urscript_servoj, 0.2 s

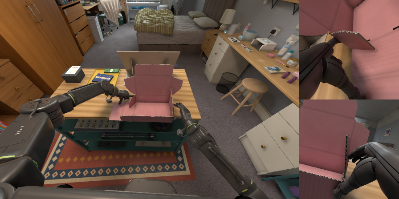R joints -4 35 -28 120 -18 -27 77, 487 -119 882, 54 50 -68, 82 -14 55, 71, tips 12 -3 105, 17 80 106, 3 81 106, -10 76 102, -23 78 91. L joints 67 37 -90 58 121 -43 -65, 609 188 811, 3 -6 -100, -43 90 -7, 78, tips 6 13 101, 27 -121 79, 5 -34 54, -8 -31 50, -18 -32 46. Torso joints 734. Base. Camera 128 3 1401, 65 3 -76, 5 -100 0
servoj([-0.0727, 0.6075, -0.4870, 2.0926, -0.3098, -0.4759, 1.3428]) # right
rq_move(30) # right
set_thumb([0.012, -0.003, 0.105]) # right
set_index([0.017, 0.080, 0.106]) # right
set_middle([0.003, 0.081, 0.106]) # right
set_ring([-0.010, 0.076, 0.102]) # right
set_little([-0.023, 0.078, 0.091]) # right
servoj([1.1698, 0.6382, -1.5722, 1.0083, 2.1075, -0.7446, -1.1357]) # left
rq_move(9) # left
set_thumb([0.006, 0.013, 0.101]) # left
set_index([0.027, -0.121, 0.079]) # left
set_middle([0.005, -0.034, 0.054]) # left
set_ring([-0.008, -0.031, 0.050]) # left
set_little([-0.018, -0.032, 0.046]) # left
set_torso([0.734])
set_base([0.000, 0.000, 0.0000])

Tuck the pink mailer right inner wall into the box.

servoj([-0.0059, 0.6176, -0.5375, 2.0695, -0.2624, -0.5032, 1.3218]) # right
rq_move(28) # right
set_thumb([0.012, -0.005, 0.105]) # right
set_index([0.018, 0.079, 0.106]) # right
set_middle([0.003, 0.080, 0.106]) # right
servoj([1.1375, 0.6334, -1.5456, 0.9876, 2.1366, -0.7467, -1.1884]) # left
rq_move(21) # left
set_thumb([0.013, 0.008, 0.103]) # left
set_index([0.030, -0.122, 0.077]) # left
set_middle([0.005, -0.033, 0.055]) # left
set_ring([-0.009, -0.031, 0.050]) # left
set_little([-0.017, -0.031, 0.047]) # left
set_base([0.000, 0.000, -0.0003])
